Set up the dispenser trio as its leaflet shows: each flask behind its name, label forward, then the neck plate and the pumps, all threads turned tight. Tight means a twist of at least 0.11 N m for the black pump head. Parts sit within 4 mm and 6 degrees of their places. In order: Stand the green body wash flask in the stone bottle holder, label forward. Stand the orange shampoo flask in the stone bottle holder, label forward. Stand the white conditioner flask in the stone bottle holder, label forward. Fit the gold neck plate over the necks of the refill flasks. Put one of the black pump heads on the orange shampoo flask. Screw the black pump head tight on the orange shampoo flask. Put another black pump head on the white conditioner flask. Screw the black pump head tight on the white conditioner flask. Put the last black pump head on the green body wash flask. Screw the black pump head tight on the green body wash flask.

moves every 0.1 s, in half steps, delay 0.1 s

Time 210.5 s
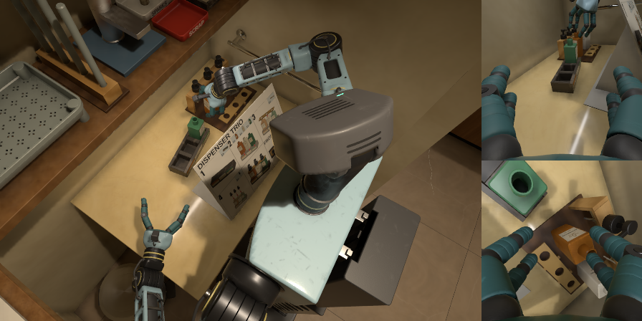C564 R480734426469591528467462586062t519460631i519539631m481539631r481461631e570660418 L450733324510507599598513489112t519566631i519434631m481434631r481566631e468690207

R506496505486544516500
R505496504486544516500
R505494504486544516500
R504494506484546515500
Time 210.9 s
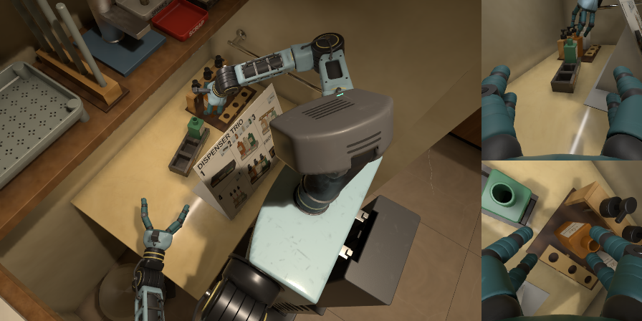C564 R481734427468590529494468594062t519460631i519539631m481539631r481461631e571661417 L450733324510507599598513489112t519566631i519434631m481434631r481566631e468690207

R504496506485546513500
R504496506485546513500
R503496508485544513500
R504494511483544512500
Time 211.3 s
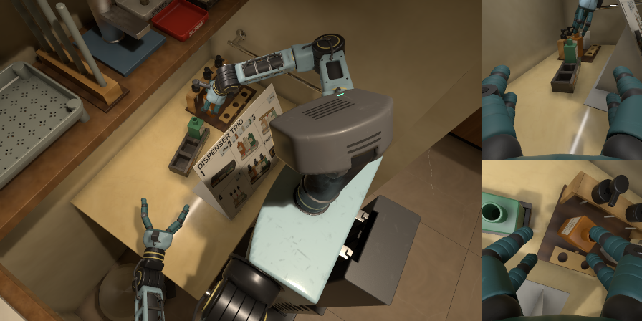C564 R481733429469590529521476595062t519460631i519539631m481539631r481461631e572662417 L450733324510507599598513489112t519566631i519434631m481434631r481566631e468690207

R505496513484544510500
R505494518482544509500e497496501
R505494522483544508500e495492502
R505494531480546504500
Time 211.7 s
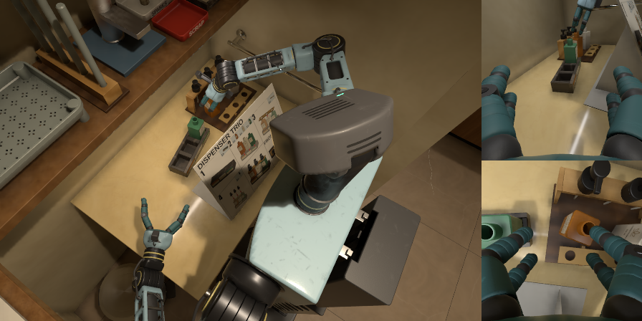C564 R482732431471591528545487588062t519460631i519539631m481539631r481461631e572662417 L450733324510507599598513489112t519566631i519434631m481434631r481566631e468690207

R507496541479546501500
R508502548480546500500
R509508546482542500500
R507510532488530501500
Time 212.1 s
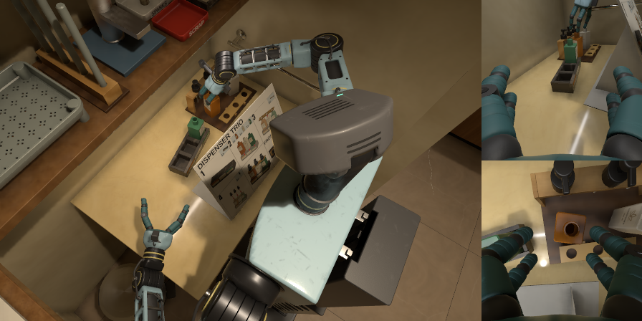C564 R483732438477594524567497575062t519460631i519539631m481539631r481461631e570661418 L450733324510507599598513489112t519566631i519434631m481434631r481566631e468690207

hold
hold
hold
hold
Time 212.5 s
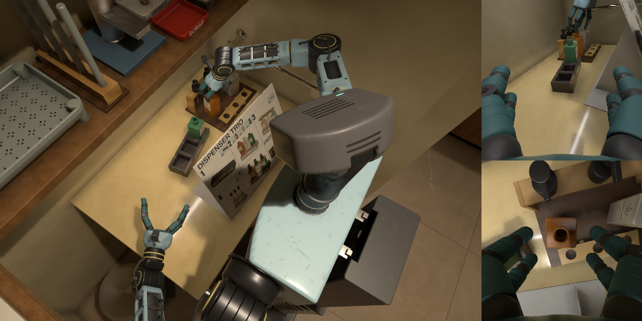C564 R484734441478595523574500568062t519460631i519539631m481539631r481461631e569662417 L450733324510507599598514489112t519566631i519434631m481434631r481566631e468690207

R496524503
R491552505501500498500
R488576507
R489582508501502498500
R493574506
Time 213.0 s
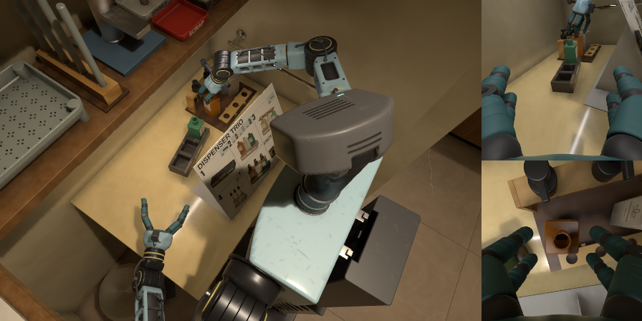C564 R482740442479595523574500568062t519460631i519539631m481539631r481461631e566664417 L450733324510507599598513489112t519566631i519434631m481434631r481566631e468690207

R497560501t500506500i500494500m500494500r500506500
R501542498t500512500i500488500m500488500r500512500
R503524499t500503500i500496500m500496500r500504500
R504512497t500506500i500491499m500491499r500510499
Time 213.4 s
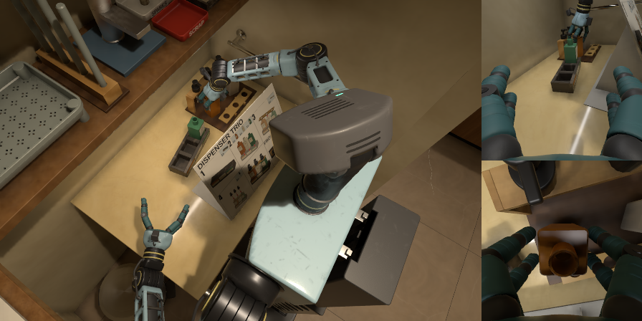C564 R481751443480595523574500567052t519466631i519534631m481534631r481466631e562669416 L450733324510507599598513489112t519566631i519434631m481434631r481566631e468690207

Rt500502500i500498500m500498500r500502500
Rt500505499i500492499m500492499r500507499
Rt500508499i500487498m500487498r500512498
Rt500509498i500485497m500485497r500514497
hold
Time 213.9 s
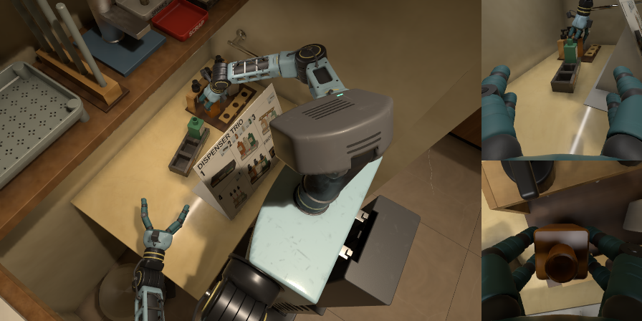C564 R481752443480595523574499567045t519469631i519531631m481530631r481469631e562670416 L450733324510507599598513489112t519566631i519434631m481434631r481566631e468690207

R502490496500496500500
R503472493499490497500
R507454486498480495500
R514446476497468492500
R517446464498458490500e523470508
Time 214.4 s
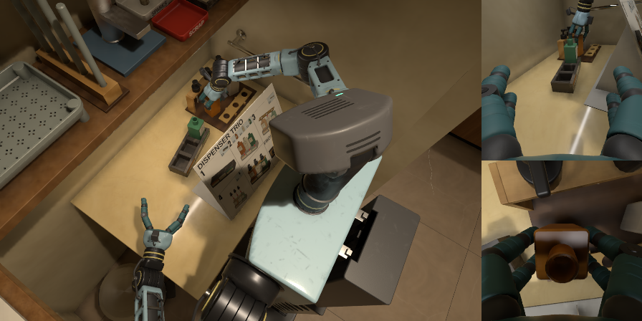C564 R482748442480596522570499572045t519469631i519531631m481530631r481469631e563668416 L450733324510507599598513489112t519566631i519434631m481434631r481566631e468690207

R519450454496452489500
R520456443496450489500
R523464433496448489500
R521472422496448489500
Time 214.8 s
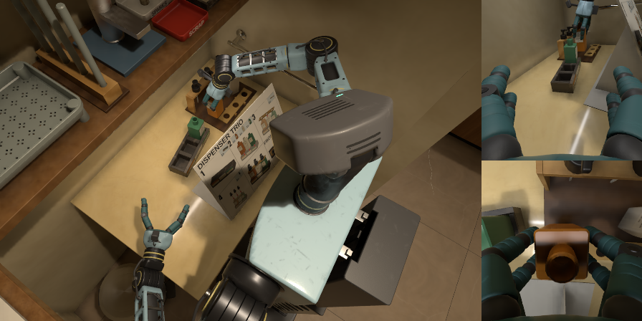C564 R485740434480597515548496587045t519469631i519531631m481530631r481469631e568664417 L450733324510507599598513489112t519566631i519434631m481434631r481566631e468690207

R519482412495448491500
R514488409495448491500
R506490408494448493500
R499492413496448494500
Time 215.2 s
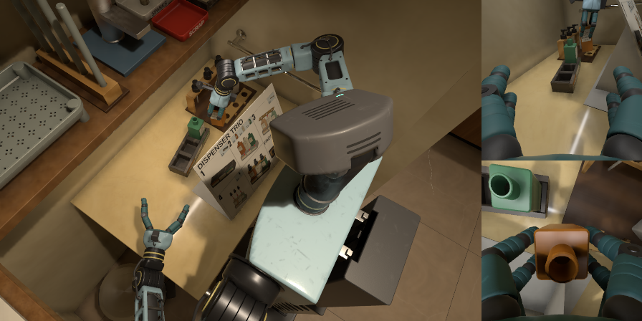C564 R488737420482598508521496598045t519469631i519531631m481530631r481469631e571662417 L450733324510507599598513489112t519566631i519434631m481434631r481566631e468690207

R491492416495448496500
R486494423495448497500
R480494424495448497500
R476494429494448499500e462502500
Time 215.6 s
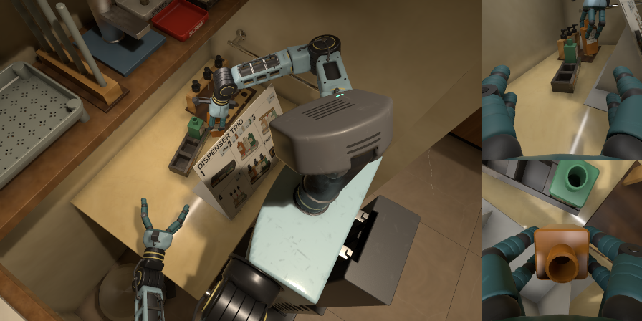C564 R486736407483599500491498600045t519469631i519531631m481530631r481469631e569663417 L450733324510507599598513489112t519566631i519434631m481434631r481566631e468690207

R471494431494448499500
R466494435494448499500
R460496439495448502500
R454496443494448504500
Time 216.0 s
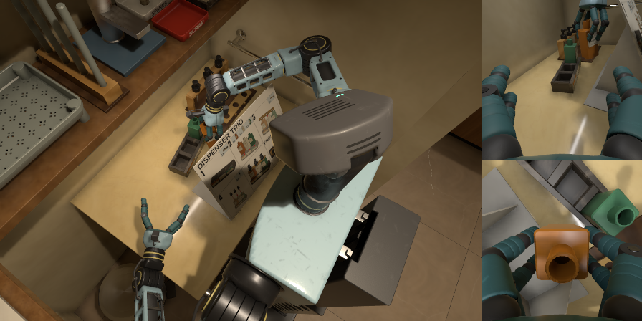C564 R481736396485599492463501593045t519469631i519531631m481530631r481469631e563663417 L450733324510507599598513489112t519566631i519434631m481434631r481566631e468690207

R446496446494448504500
R436498452493450506500
R427500457495450506500
R422502463494450508500
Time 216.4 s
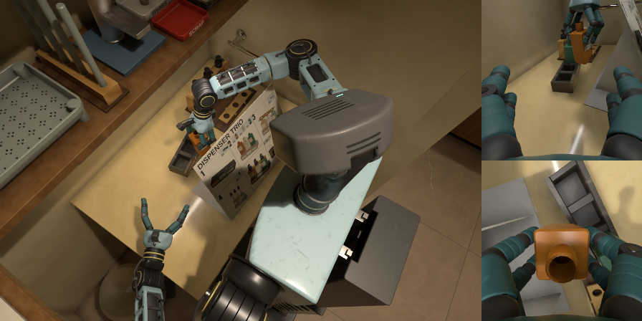C564 R472736387486598485437503578045t519469631i519531631m481530631r481469631e553666416 L450733324510507599598513489112t519566631i519434631m481434631r481566631e468690207

R423502466494450508500
R432504470493450510500
R443508475493450510500e440506472
R458516480495454511500e456510475
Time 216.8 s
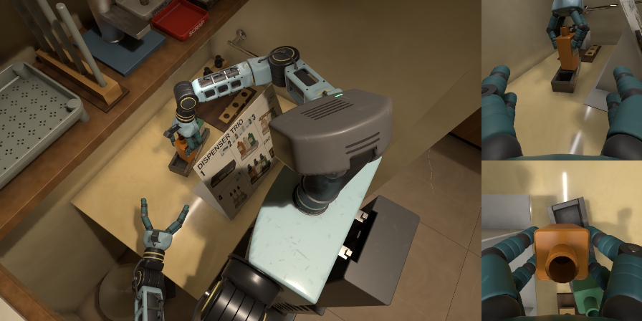C564 R459736382488597477418503557045t519469631i519531631m481530631r481469631e541668411 L450733324510507599599513489112t519566631i519434631m481434631r481566631e468690207

R476526486496462509500
R489528490497474507500
R497520496
hold
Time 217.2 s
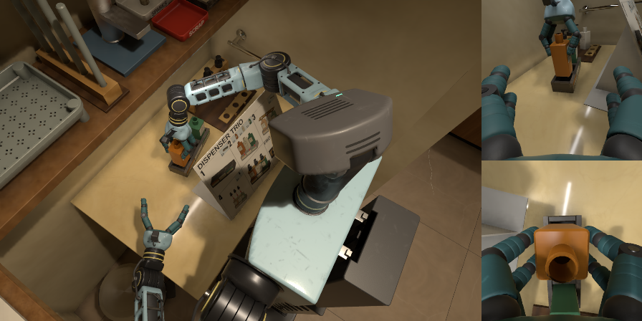C564 R455740379489595472408501538045t519469631i519531631m481530631r481469631e535670408 L450733324510507599598513489112t519566631i519434631m481434631r481566631e468690207

hold
R503498499501500503500
hold
hold
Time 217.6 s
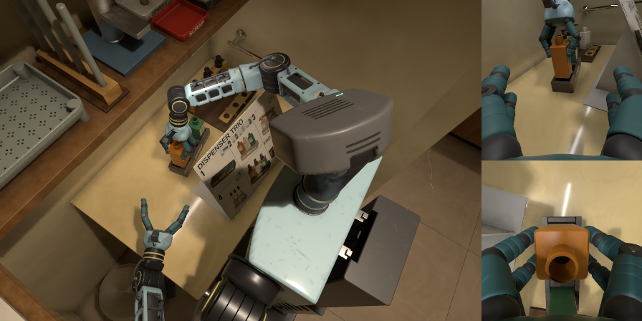C564 R454741379488595472407500537045t519469631i519531631m481530631r481469631e534671407 L450733324510507599598513489112t519566631i519434631m481434631r481566631e468690207

hold
R502506501500502500500
R502512501
R502524501
R502532501
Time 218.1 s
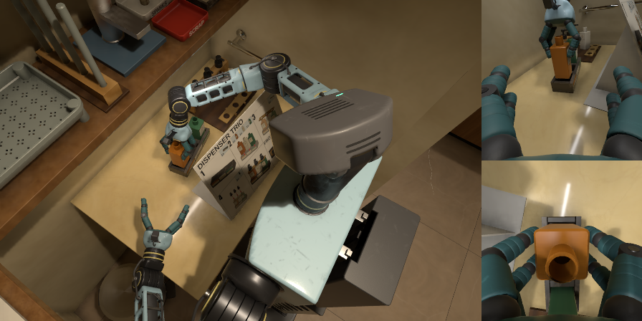C564 R454742379488595472407499538045t519469631i519531631m481530631r481469631e535671407 L450733324510507599598513489112t519566631i519434631m481434631r481566631e468690207

R503542499
R502544501
R503534499
hold
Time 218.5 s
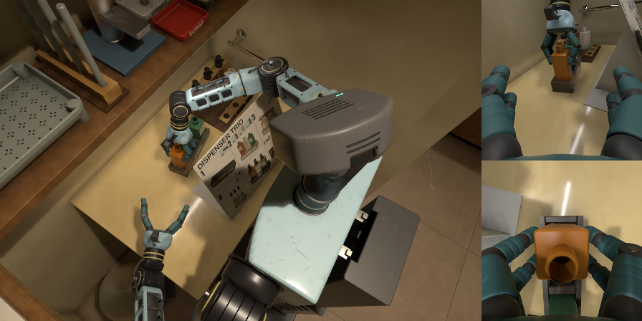C564 R454748379488595472407500538045t519469631i519531631m481530631r481469631e534674406 L450733324510507599598513489112t519566631i519434631m481434631r481566631e468690207

hold
hold
hold
R504502502
R503504499t500506499i500489498m500489498r500510498
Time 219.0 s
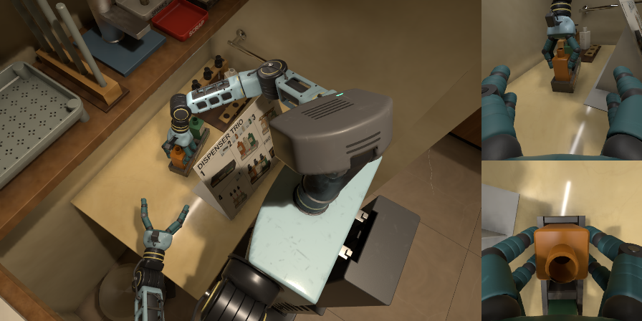C564 R454751379488595472407499538045t519469631i519531631m481530631r481469631e534675405 L450733324510507599598513489112t519566631i519434631m481434631r481566631e468690207

R503506499t500502500i500496500m500496500r500503500
R503504499t500499500i500501500m500501500r500499500
Rt500497500i500503500m500503500r500497500
R502494501t500495500i500505500m500505500r500495500
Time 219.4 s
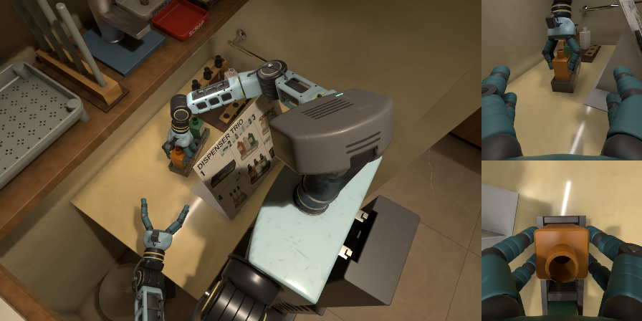C564 R454752379488595472407499538047t519468631i519532631m481531632r481468631e534676405 L450733324510507599598513489112t519566631i519434631m481434631r481566631e468690207

R503462499t500493500i500507500m500507500r500493500
R503428499500502500500t500495500i500505500r500495500
R505418504505514503500t500498500m500503500e517460526
R505428509511526505500e517458526
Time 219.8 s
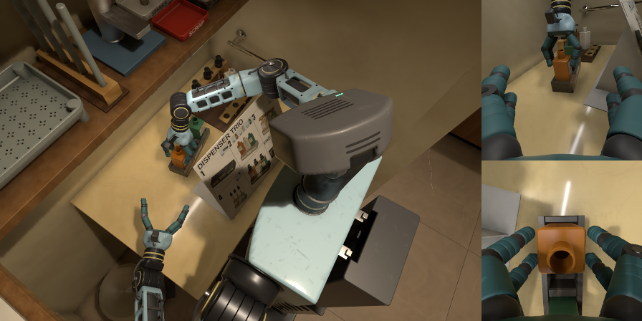C564 R454747379488595472408499538059t519462631i519537631m481538632r481462631e534674406 L450733324510507599598513489112t519566631i519434631m481434631r481566631e468690207

R507448512516536508500e524466524
R509462513518542509500
R509472513517544510500
R510476511516546512500t500498500i500502499m500502499r500498500
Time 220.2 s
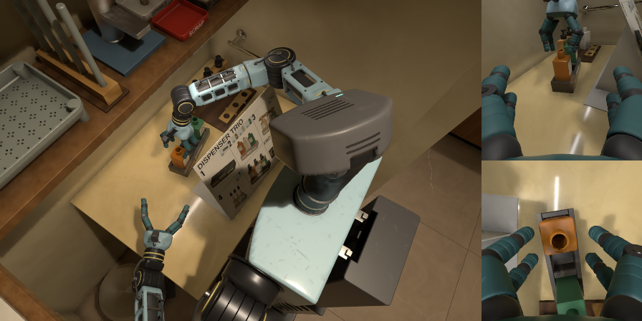C564 R455737381480596482416493553060t519462631i519538631m481538631r481462631e538668410 L450733324510507599598513489112t519566631i519434631m481434631r481566631e468690207

R513478515514546513500
R517480521513546515500i500502500m500501500
R523482531511548514500i500501500
R527484541509548513500
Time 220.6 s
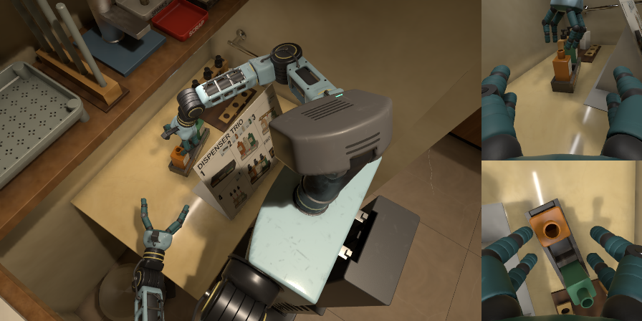C564 R456734384471596497433482572064t519460631i519540631m481540631r481460631e543666413 L450733324510507599598513489112t519566631i519434631m481434631r481566631e468690207

R534486554507550512500
R541488563506548511500
R547490573502550510500e555486515
R554490583500550509500
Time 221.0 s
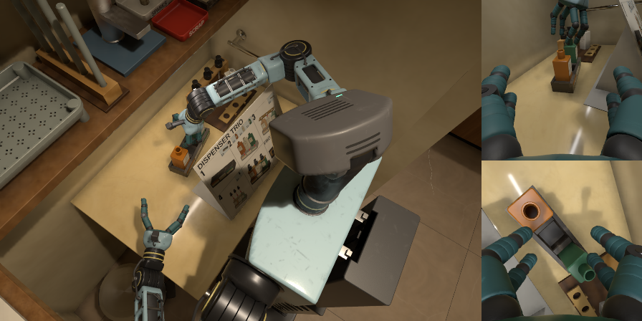C564 R461731392465593511457474586064t519460631i519540631m481540631r481460631e550666415 L450733324510507599598513489112t519566631i519434631m481434631r481566631e468690207

R558492593500550509500
R565494601499550506500
R568496609497550505500
R572496614497550505500
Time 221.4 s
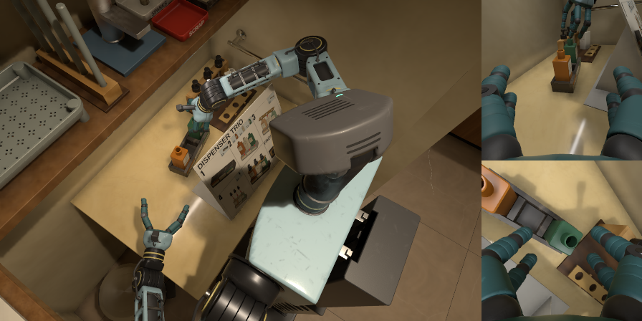C564 R470730407465591520484473595064t519460631i519540631m481540631r481460631e561663417 L450733324510507599598513489112t519566631i519434631m481434631r481566631e468690207

R572498616497550505500
R572498614498550504500
R570498610496552503500
R568498605496550505500
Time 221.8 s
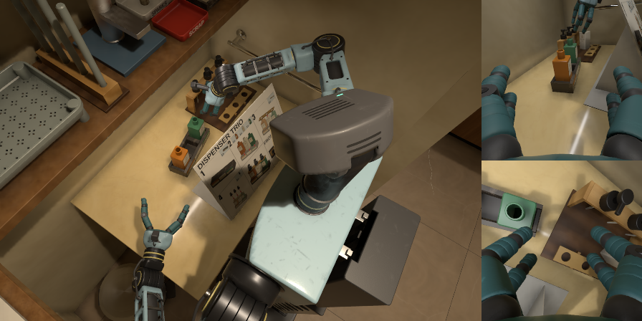C564 R481729426469591528512475596064t519460631i519540631m481540631r481460631e573661417 L450733324510507599598513489112t519566631i519434631m481434631r481566631e468690207

R563498601496550505500
R560498593496550505500e523486498
R556498584496552503500
R550498572495552502500
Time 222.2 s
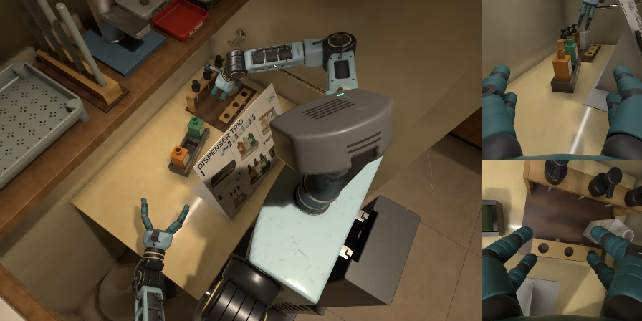C564 R492730443475591533539478589064t519460631i519540631m481540631r481460631e579659417 L450733324510507599598513489112t519566631i519434631m481434631r481566631e468690207

R542498562494550499500
R536500550495550497500
R530500540495550497500
R529504533495550496500
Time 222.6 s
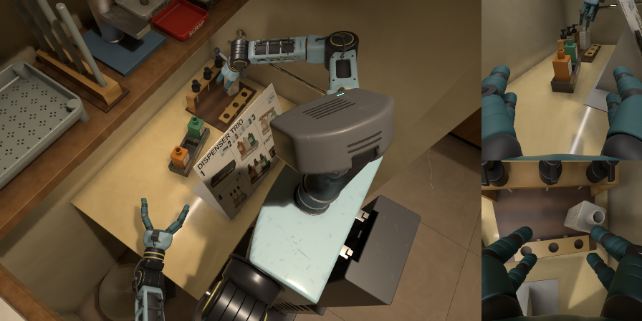C564 R500730455485592535564482575064t519460631i519540631m481540631r481460631e579658417 L450733324510507599598514489112t519566631i519434631m481434631r481566631e468690207

R524506529496550498500
R521510525500548500500
R516508518502534501500
hold
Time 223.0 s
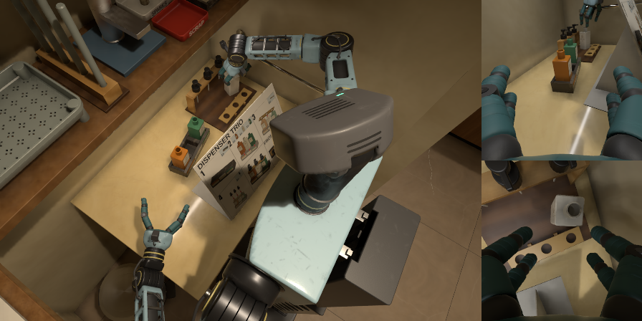C564 R504731460496593536582482555064t519460631i519540631m481540631r481460631e576660417 L450733324510507599598513489112t519566631i519434631m481434631r481566631e468690207

hold
R501498498500502500500
hold
hold
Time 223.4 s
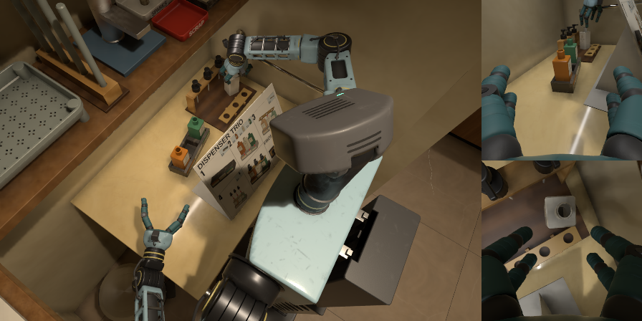C564 R505732462499593536586482548064t519460631i519540631m481540631r481460631e576660417 L450733324510507599598514489112t519566631i519434631m481434631r481566631e468690207

hold
hold
hold
R502498496
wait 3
R496522514
R491544529
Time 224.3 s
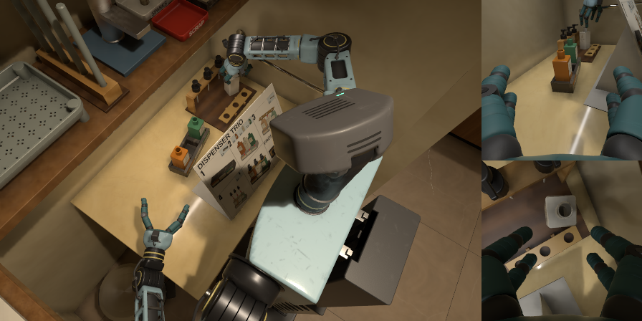C564 R505732462499593536586482548064t519460631i519540631m481540631r481460631e575660417 L450733324510507599598513489112t519566631i519434631m481434631r481566631e468690207

R488562541
R486568544e445528499
R487570542500500500500e444528496
R489570537
